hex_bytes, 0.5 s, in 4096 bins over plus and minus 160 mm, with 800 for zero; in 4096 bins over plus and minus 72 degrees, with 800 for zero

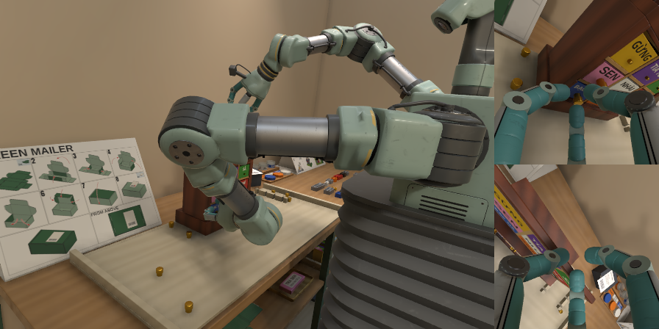R -32 70 972, -52 76 38, 21 -32 92, 21, tips 0 -18 146, 17 9 146, -16 10 147. L -56 336 814, -48 23 85, 13 -93 33, 18, tips 0 17 145, 15 -9 145, -15 -8 145. Base. Camera 456, 2 24 97, 100 -9 0

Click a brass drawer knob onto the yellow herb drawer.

8037FB7FF800800800C978008008008008008007EE8067F098E738778AB16E074DD5880081B80C81B7EF8107E27EC812800800800
